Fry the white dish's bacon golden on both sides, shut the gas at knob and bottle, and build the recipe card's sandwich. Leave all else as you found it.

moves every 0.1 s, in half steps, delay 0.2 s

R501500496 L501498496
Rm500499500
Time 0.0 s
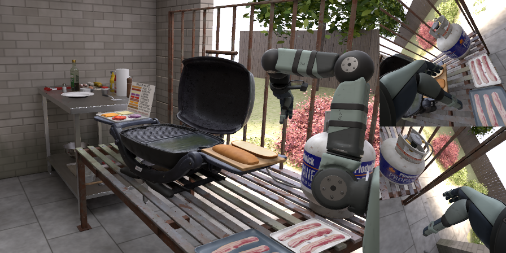C514 R703544534500600500548500588080t513490603i518589604m503590605r489590602e683527449 L583563546500600499452499412080t513510603i518411604m503411605r489410602e604515474

Ri498500500m500484499r500491501
Ri496500500m500463488r500464495
Ri496500500m501452468r502446473
Ri497500500m502462463r502455456
Rm502482471r502477459
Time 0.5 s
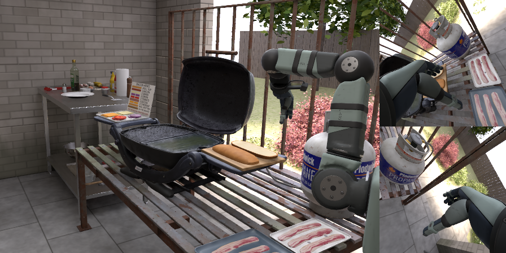C514 R703544534500600500548500588065t513490603i514589604m504546586r490545590e683527449 L583563545500600499452499412080t513510603i518411604m503411605r489410602e604515474

hold
Rm500498494r500500493
Rm500500496r500500497
Re501496496
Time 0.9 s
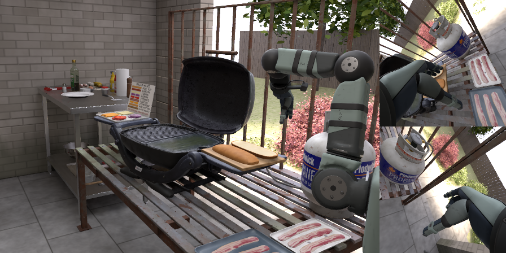C514 R703544534500600500548500588060t513489603i513589604m505536565r491533557e683527449 L583563545500600499452499412080t513510603i518411604m503411605r489410602e604515474

Re502488486
Re503484479
R501498496e501486480
Re499490482
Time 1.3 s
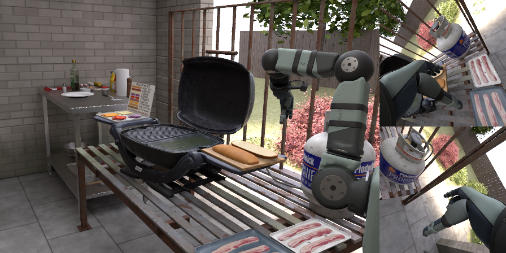C514 R703544534500600500548500588061t513489603i513589604m505537563r491533556e684525446 L583563545500600499452499412080t513510603i518411604m503411605r489410602e604515474

hold
Re498494490
hold
hold
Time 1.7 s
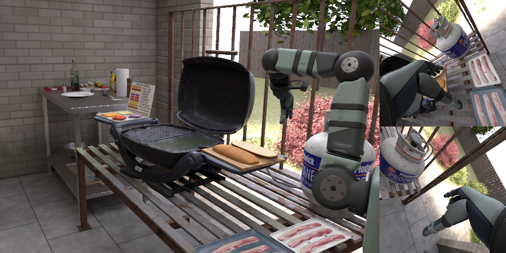C514 R703544534500600500548500588061t513489603i513589604m505537563r491533556e683523442 L583563546500600499452499412080t513510603i518411604m503411605r489410602e604515474

Re495498497
hold
R508506485500496500500t500503501i500497501 L510502498502504500500
R521516468500488500500t500507501i499494501e505484467 L522506498504514497500e493498493
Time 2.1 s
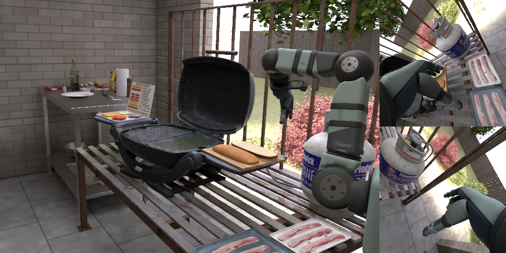C514 R704544534500600500549500587061t513489603i513589604m505537563r491533556e682522441 L583563545500600499452499412080t513510603i518411604m503411605r489410602e604515474

R541526444500482500500t500509499i499491498e509474448 L540510497505524495500e486496490
R556536426500476502500t500510495i500489494e514472437 L554514497505530495500e484496490
R555536430502476500500t500511489i500490489e499484460 L554514497505530495500e485498496
R540528447500482500500t500510488i500492490e483498495 L540512499505524495500e490500504
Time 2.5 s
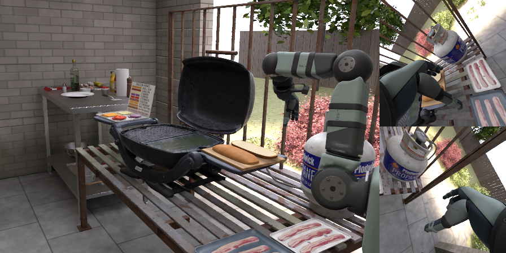C514 R711550524500600500537500593046t513499603i512578603m505537563r491533556e683517430 L591566546503600502439503421080t513510603i518411604m503411605r489410602e602514472

R526522459498486500500t500511498i500491499m500500499r500500499e483504507 L529512501503518495500
R522520464498486500500t500500498i500501499r500501500e493502505 L525510502503516495500
R524520461500486500500t500501497i500499497e500500502 L526508498504516497500
R539528445500482502500t500508498i501492497m500500499r500500499e508498499 L540510495505522495500e491500506
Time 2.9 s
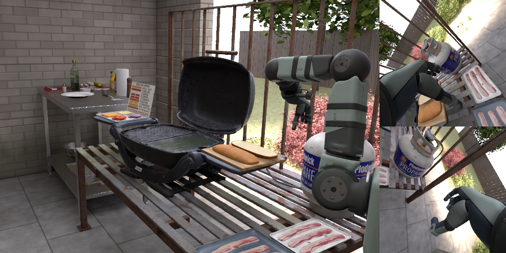C514 R719556514500600500526500597030t513510596i513569597m505537562r491534555e680516429 L599569546507600504428508431080t513510603i518411604m503411605r489410602e600514473

R554538426500476502500t500497500i500502499m500500501r501500500e519496493 L554516497505530493500e481500509
R563544418500472500500t500498498i500501498m500500501e531496493 L561518500507536493500e483504519
R563546418500470500500t500498497i500502498r500500501e545496488 L561520500507536495500e481506519
R563546418498470500500t500499497i500501498e556494484 L551516500505530495500e483504517
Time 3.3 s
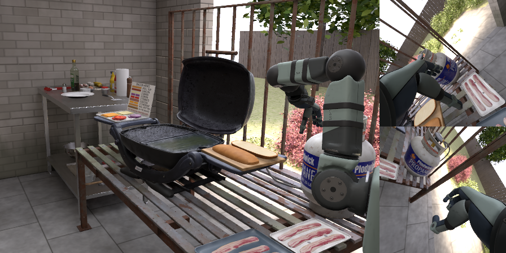C514 R731565498500600500506500600031t513509593i513569593m505537562r492534555e683516427 L611573547513599506414514452080t513510603i518411604m503411605r489410602e597515475

R563544416498470500500e564496481 L538510498505522495500
R563544414500472500500 L522506496504512497500
R563546414500472500500
R563546414500470498500
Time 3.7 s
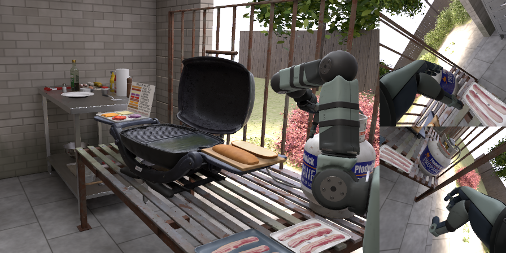C514 R743574483499600500487500599031t513509591i513569591m505537563r492534556e696515423 L618575547516598507408517464080t513510603i518411604m503411605r489410602e595515478

R563544416500470498500
R561544419498472500500
R561544419498472500500
R563546416500470498500e583534454
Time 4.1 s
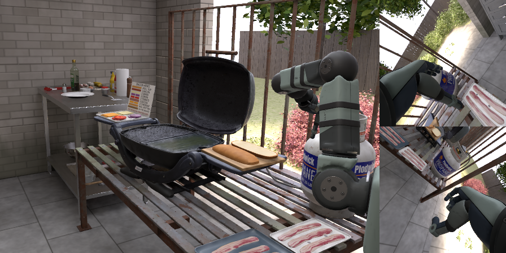C514 R758585462499600500463500593032t513509591i513570591m505537563r492534556e713518417 L618575547516598507408517464080t513510603i518411604m503411605r489410602e595515478

R561546417500470498500e581540442
R559544417500472500500e579548438 L500498498
R558542421500472500500e573554437
R550534435498478500500
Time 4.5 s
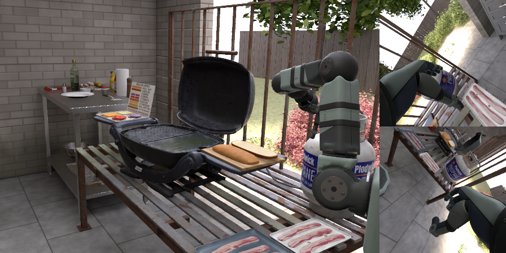C514 R770594447500600501446499584032t513509591i513570591m505537563r492534556e731526405 L618575547516598507408517464080t513510603i518411604m503411605r489410602e595516478

R536526451498484498500
R518514473500490498500
R502502489
hold
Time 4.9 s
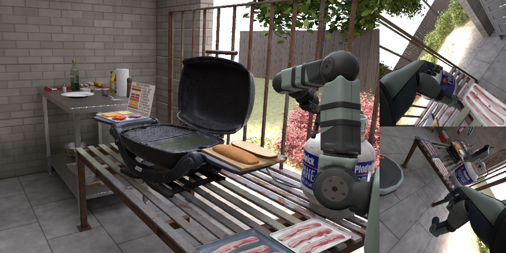C514 R779601436500600500435499576032t513509591i513570591m505537563r492534556e740536397 L619575547516599507408517464080t513510603i518411604m503411605r489410602e596515478

hold
hold
hold
hold
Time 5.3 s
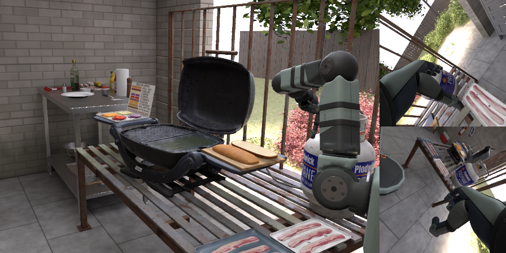C514 R778600436500600500435500576032t513509591i513570591m505537563r492534556e740536396 L619575547516599507408517464080t513510603i518411604m503411605r489410602e596515478

R496496501 L495498497
hold
hold
R496498499
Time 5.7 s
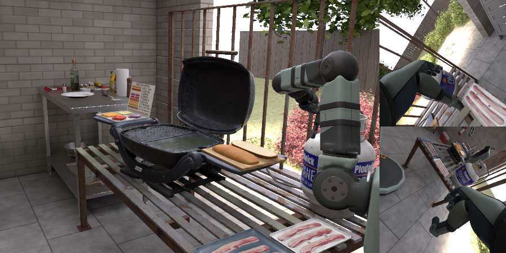C514 R778600436500600500435500576032t513509591i513570591m505537563r492534556e740535396 L618575546516599507408517464080t513510603i518411604m503411605r489410602e595515478

hold
hold
B498503499
B495508499
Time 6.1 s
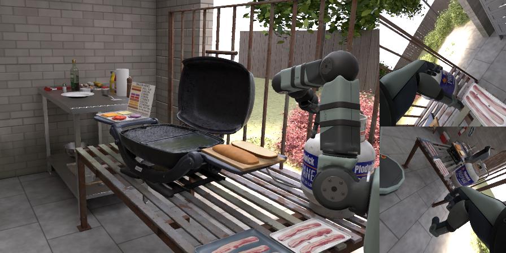C514 R778600436500600500435500576032t513509591i513570591m505537563r492534556e740535397 L618575546516599507408517464080t513510603i518411604m503411605r489410602e595515478

L494500499 B492512498
L490500500500500498500 B490516497
B487521496
B484525496
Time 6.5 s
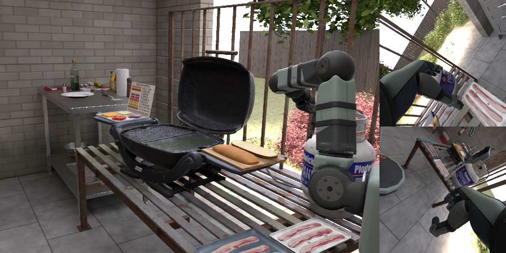C514 R773600434500600500435500576032t513509591i513570591m505537563r492534556e734535396 L614575546516598506408517465080t513510603i518411604m503411605r489410602e590515478

B482528495
B480532495
B478536494
B475540493
